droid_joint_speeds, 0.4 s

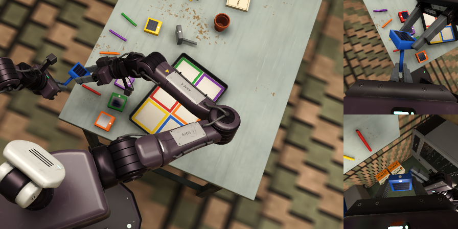R joints 0 78 -18 116 -37 24 89, 444 -193 186, 29 81 -51, -60 57 56, 59. L joints 98 16 -108 101 -45 5 -75, 434 -110 171, 2 -46 -89, -95 -30 13, 9. Torso joints 771. Camera -97 -175 1561, 22 -18 -96, -34 -94 10

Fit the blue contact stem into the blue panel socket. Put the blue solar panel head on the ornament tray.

[0.00, 0.00, 0.00, 0.00, 0.00, 0.00, 0.00, 0.57, -0.06, 0.03, 0.01, -0.14, 0.03, 0.28, -0.14, 1.00, 0.000]
